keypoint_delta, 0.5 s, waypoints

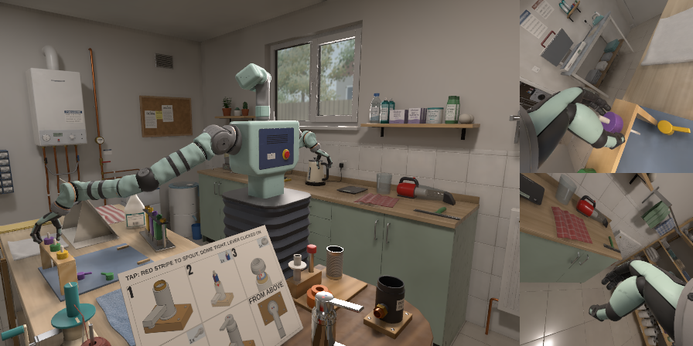R 379 281 1818, 0 100 0, 100 0 -1, 40, tips 12 13 104, 18 66 105, 3 66 105. L -796 437 1097, 0 100 0, 95 0 32, 44, tips 13 -11 104, 18 -67 105, 3 -67 105. Base. Camera 571, 0 17 99, 100 1 0

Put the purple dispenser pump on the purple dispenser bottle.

R501500500495500500504500500t500500500i500500500m500500500 L500500500480499493521500506t500488500i500512500m500512500 B500500499
